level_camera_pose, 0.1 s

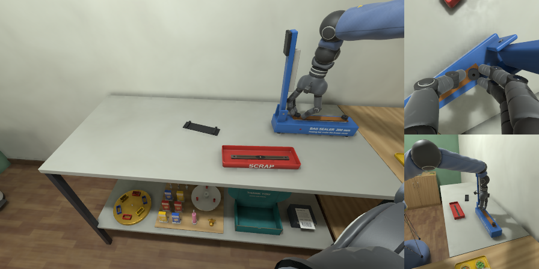R 442 490 720, -5 100 0, -72 -4 70, 24, tips 0 -23 176, 15 23 178, -15 23 178. Camera 591, 0 65 76, 100 0 0
R610622430495600500428496570024t500500500i500500500m500500500

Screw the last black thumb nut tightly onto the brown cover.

R611622430495600500406496533031t500496500i500503500m500503500
